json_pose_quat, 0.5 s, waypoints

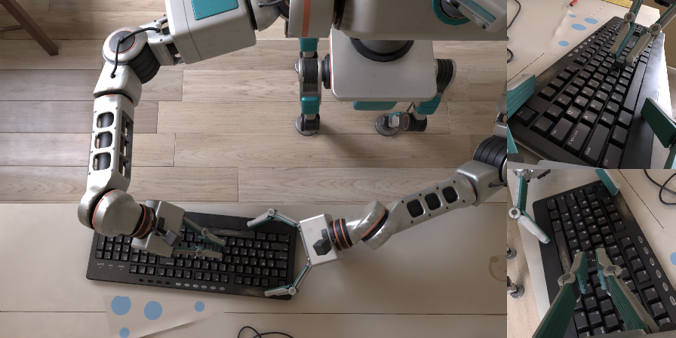R 681 -460 49, 20 68 -71, 97 -25 4, 14. L 702 -366 23, 24 -90 -37, -97 -26 0, 141. Camera 749 -370 1047, -24 -1 -97, -1 100 -1
{"right": {"position": [0.681, -0.460, 0.049], "rotation": [0.221, -0.726, -0.571, -0.312], "gripper": 0.014}, "left": {"position": [0.702, -0.366, 0.023], "rotation": [0.341, 0.656, -0.505, 0.446], "gripper": 0.141}}

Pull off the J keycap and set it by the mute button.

{"right": {"position": [0.718, -0.453, 0.047], "rotation": [0.219, -0.736, -0.560, -0.311], "gripper": 0.000}, "left": {"position": [0.708, -0.364, -0.005], "rotation": [0.327, 0.670, -0.505, 0.436], "gripper": 0.139}}
